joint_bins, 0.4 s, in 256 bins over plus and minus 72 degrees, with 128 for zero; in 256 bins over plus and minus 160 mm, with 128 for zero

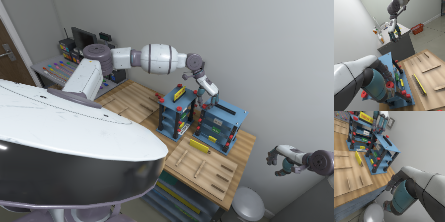R joints 119 59 -111 101 99 -40 -9, 732 -244 196, 1 0 -100, 67 74 1, 31, tips 22 32 153, 33 84 154, 9 83 154. L joints 115 50 -98 90 116 -56 -37, 763 188 265, 0 0 -100, -36 93 0, 17, tips 22 -37 153, 33 -75 154, 9 -75 154. Torso joints 513. Base. Camera 68 -180 890, 54 51 -67, 72 -69 5

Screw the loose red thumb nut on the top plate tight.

128 128 128 128 128 128 128 66 128 128 128 128 128 128 128 128 128 121 117 138 107 147 94 72 5 127 133 130 129 125 129 128 125 129 128 128 128 128
